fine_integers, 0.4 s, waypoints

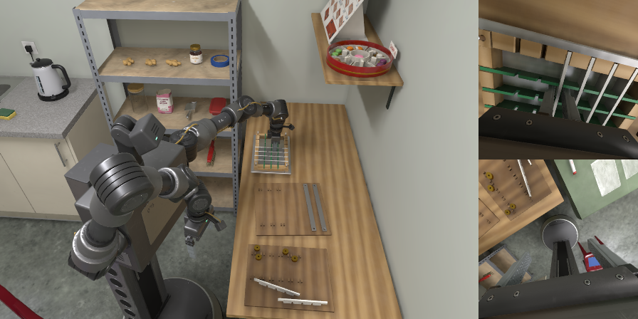R 289 -40 331, 0 0 -100, 0 -100 0, 110. L 274 838 35, 0 0 -100, 30 -95 0, 15. Base. Camera 660 -622 1268, -29 70 -66, 93 37 -1
28883,-4021,33081,31406,3,-14,11000,27366,83842,3487,31045,4766,29,1529,0,0,0

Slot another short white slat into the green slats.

28877,-4050,33089,31413,3,-16,11000,27297,83827,10889,31029,4785,36,1529,-7,0,1
